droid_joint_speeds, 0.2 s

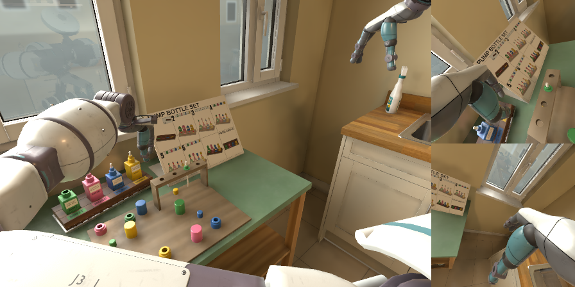R joints 128 53 -54 104 -105 105 -136, 706 -280 1320, 0 0 -100, 100 0 0, 119, tips 21 -14 152, 30 130 154, 6 130 155. L joints 129 70 -95 93 87 -52 10, 817 456 1034, 7 -3 -100, -96 26 -7, 16, tips 22 -32 153, 23 -83 155, 9 -55 92. Torso joints 394. Base. Camera 36 400 1455, 86 -21 -46, -24 -97 -2

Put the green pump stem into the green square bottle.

[-0.01, 0.00, 0.00, 0.01, 0.00, 0.00, 0.01, 0.00, 0.000, 0.000, 0.000, 0.000, 0.000, 0.000, 0.000, 0.000, 0.000, 0.14, -0.06, -0.15, 0.46, -0.37, -0.02, 0.67, 0.86, 0.000, 0.000, 0.000, 0.000, 0.000, 0.000, 0.000, 0.000, 0.000, 0.003, 0.000, 0.000, 0.00]
